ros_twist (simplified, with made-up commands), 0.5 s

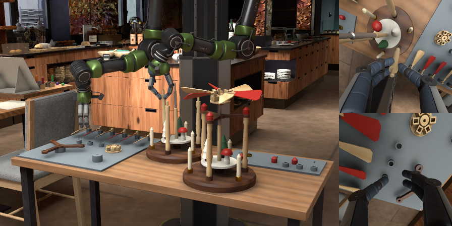R 228 -540 99, 7 0 -100, 100 3 7, 29, tips 0 -24 146, 12 22 147, -12 22 146. L 281 -208 223, 2 12 -99, -16 -98 -13, 6, tips 0 12 144, 12 -11 145, -12 -11 145. Base. Camera 2119 -200 539, -98 1 -21, 1 100 -1

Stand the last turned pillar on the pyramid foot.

right_twist: {linear: {x: 0.000, y: 0.000, z: 0.000}, angular: {x: 0.00, y: 0.00, z: 0.00}}
right_gripper: {position: 0.029}
right_thumb: {thumb_x: 0.000, thumb_y: 0.000, thumb_z: 0.000}
right_index: {index_x: 0.000, index_y: 0.000, index_z: 0.000}
right_middle: {middle_x: 0.000, middle_y: 0.000, middle_z: 0.000}
left_twist: {linear: {x: -0.001, y: 0.000, z: -0.007}, angular: {x: 0.00, y: 0.00, z: 0.00}}
left_gripper: {position: 0.000}
left_thumb: {thumb_x: 0.000, thumb_y: 0.000, thumb_z: 0.000}
left_index: {index_x: 0.000, index_y: 0.000, index_z: 0.000}
left_middle: {middle_x: 0.000, middle_y: 0.000, middle_z: 0.000}
cmd_vel: {linear: {x: 0.000, y: 0.000}, angular: {z: 0.000}}
